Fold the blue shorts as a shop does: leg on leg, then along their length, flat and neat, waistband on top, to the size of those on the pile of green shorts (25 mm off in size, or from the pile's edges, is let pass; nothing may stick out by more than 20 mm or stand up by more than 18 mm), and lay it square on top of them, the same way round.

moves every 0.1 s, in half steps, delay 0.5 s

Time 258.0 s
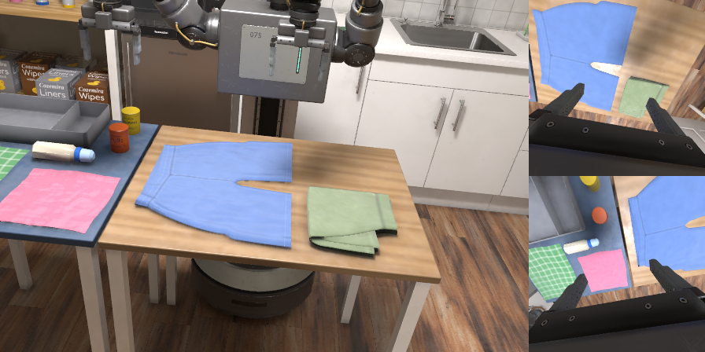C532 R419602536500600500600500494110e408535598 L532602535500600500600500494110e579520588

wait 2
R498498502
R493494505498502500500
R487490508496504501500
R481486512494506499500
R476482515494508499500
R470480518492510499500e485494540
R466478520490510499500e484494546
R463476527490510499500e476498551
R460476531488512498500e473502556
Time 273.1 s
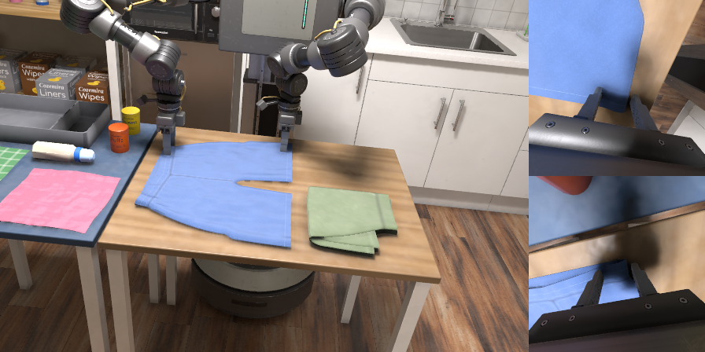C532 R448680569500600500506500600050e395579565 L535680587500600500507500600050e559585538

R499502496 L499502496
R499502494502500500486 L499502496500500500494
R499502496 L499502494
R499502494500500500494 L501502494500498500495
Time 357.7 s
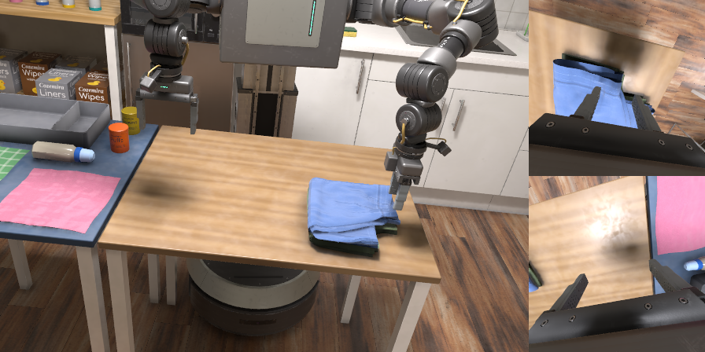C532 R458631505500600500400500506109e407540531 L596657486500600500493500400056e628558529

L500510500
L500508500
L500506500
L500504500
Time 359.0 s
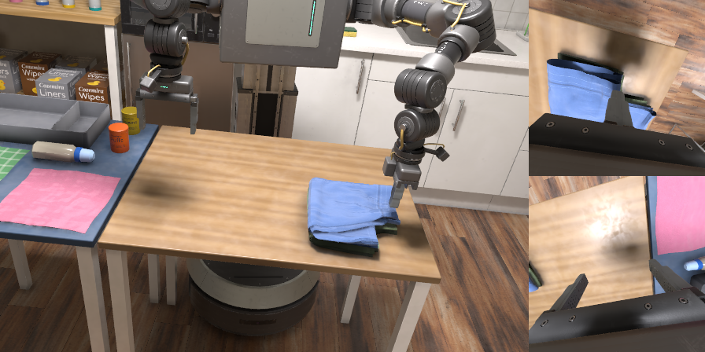C532 R458631505500600500400500506109e407540531 L595661485500600500493500400000e627562528

L500518500
L500518500
L500516500
L500512500
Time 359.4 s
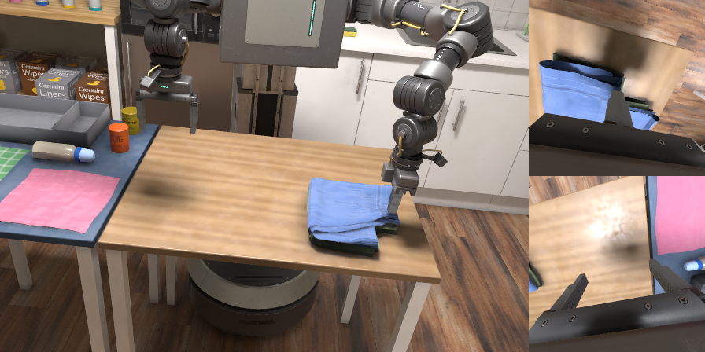C532 R458631505500600500400500506109e407540531 L595665485500600500493500400000e627565528

L500510500
L500510500
L500508500
hold
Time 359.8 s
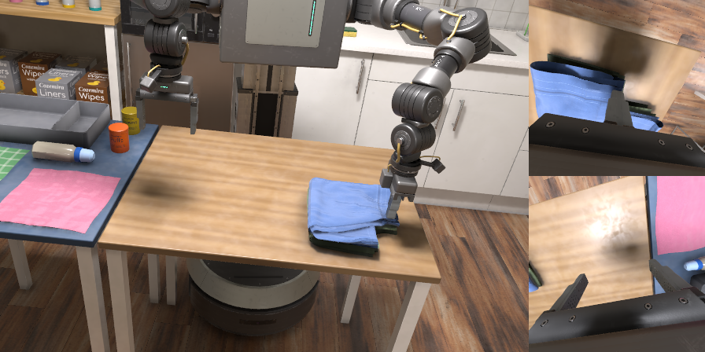C532 R458631505500600500400500506109e407540531 L595669485500600500493500400000e626567527

hold
hold
L500502502
L500506500
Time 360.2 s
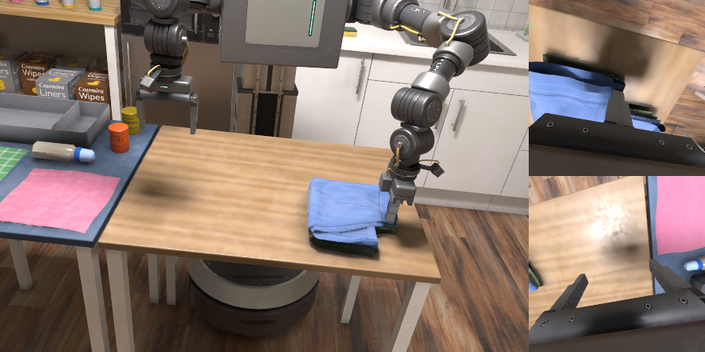C532 R458631505500600500400500506109e407540531 L595671485500600500493500400000e626569527

L500506500
L500504500
hold
hold
hold
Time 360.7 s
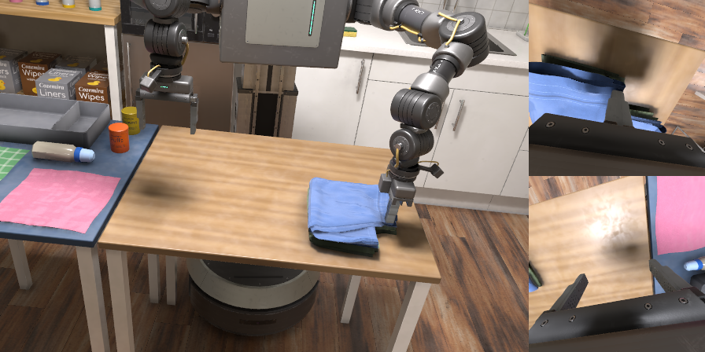C532 R458631505500600500400500506109e407540531 L595672485500600500493500400000e626569527

L500502500
L500504500
L500506500
hold
L500504502
hold
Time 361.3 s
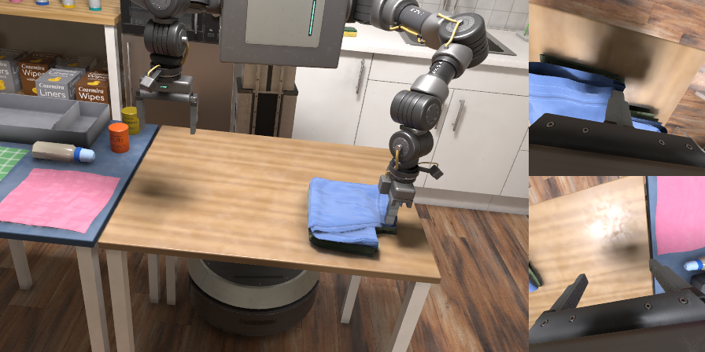C532 R458631505500600500400500506109e407540531 L595672485500600500493500400000e626570527

hold
hold
L500490500
L500480500
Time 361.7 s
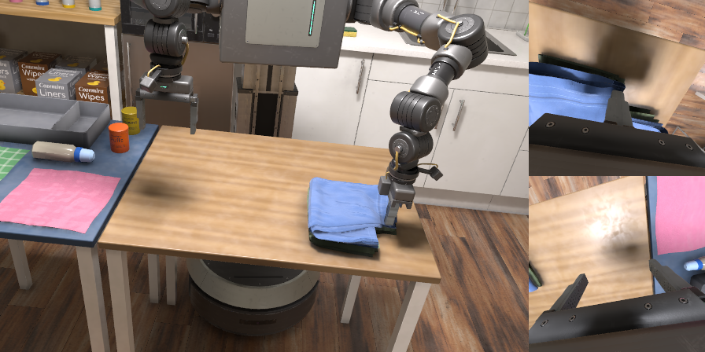C532 R458631505500600500400500506109e407540531 L595673485500600500493500400000e626570527

L500472500
L500468500
L500464500e504468503
L502464504
L502462514
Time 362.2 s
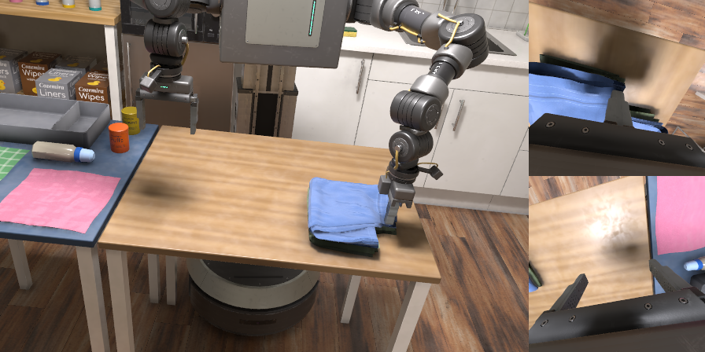C532 R458631505500600500400500506109e407540531 L595671485500600500493500400000e626569527

L503460524
L505462542
L505468556
L506480562
